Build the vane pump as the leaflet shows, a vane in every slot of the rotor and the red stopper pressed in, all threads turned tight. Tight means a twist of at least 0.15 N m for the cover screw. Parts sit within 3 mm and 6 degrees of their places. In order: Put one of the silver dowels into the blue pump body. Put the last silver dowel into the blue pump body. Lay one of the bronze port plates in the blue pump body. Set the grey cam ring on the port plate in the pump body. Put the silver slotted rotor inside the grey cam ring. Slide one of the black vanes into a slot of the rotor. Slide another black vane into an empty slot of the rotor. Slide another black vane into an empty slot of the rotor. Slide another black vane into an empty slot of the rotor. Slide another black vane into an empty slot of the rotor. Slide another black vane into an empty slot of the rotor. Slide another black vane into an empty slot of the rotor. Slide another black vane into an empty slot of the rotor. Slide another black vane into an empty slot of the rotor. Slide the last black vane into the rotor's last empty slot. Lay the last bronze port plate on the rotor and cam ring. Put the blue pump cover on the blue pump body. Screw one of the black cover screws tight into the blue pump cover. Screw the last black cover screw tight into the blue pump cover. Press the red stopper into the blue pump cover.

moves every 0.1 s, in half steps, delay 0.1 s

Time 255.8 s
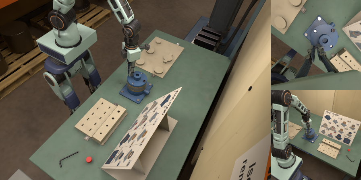C552 R505703441499600501524501403011e455566469

R498498501499604503500
R498498501501606502500
R498498501500606500500
R498498501500604500500
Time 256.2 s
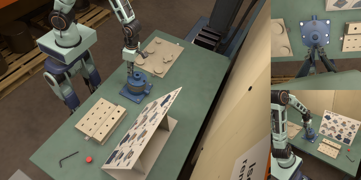C552 R505703441499600500447500415011e458567474

R498498501500604500500
R499498503500606500500e514506533
R499498503500606500500
R499498503500604500500
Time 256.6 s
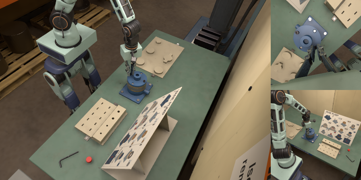C552 R505703441499600500405499469011e460567478

R499498503500604500500
R499498503501606502500
R499498503501606502500
R501498502500606500500
